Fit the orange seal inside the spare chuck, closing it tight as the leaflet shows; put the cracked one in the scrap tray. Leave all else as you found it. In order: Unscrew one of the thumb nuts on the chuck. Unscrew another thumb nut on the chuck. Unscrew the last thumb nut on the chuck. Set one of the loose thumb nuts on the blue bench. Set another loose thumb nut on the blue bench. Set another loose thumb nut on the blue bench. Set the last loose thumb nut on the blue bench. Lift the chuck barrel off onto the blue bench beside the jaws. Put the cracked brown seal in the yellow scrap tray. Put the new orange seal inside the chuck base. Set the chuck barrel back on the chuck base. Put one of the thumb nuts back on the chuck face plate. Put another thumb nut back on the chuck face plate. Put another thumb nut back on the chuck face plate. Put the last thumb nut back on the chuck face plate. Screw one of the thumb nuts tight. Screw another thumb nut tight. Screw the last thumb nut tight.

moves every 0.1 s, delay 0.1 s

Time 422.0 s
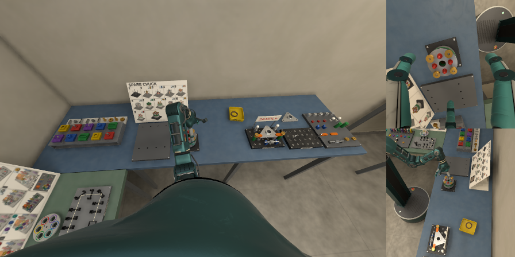C554 R495658359500600500435500424148t500415653i573542653m427542653e496631288 E508554

done
